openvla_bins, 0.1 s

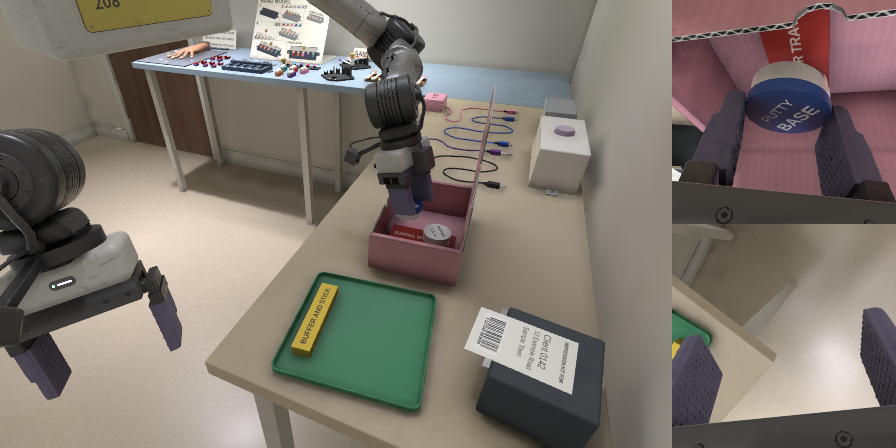R -207 120 363, 24 91 33, -91 33 -24, 94. L 136 -40 680, 27 89 36, 66 -44 60, 49. Base. Camera 464, -2 -81 -58

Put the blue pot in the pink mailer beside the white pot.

128 128 128 128 128 128 255 128 136 134 128 128 128 127 128 128 128
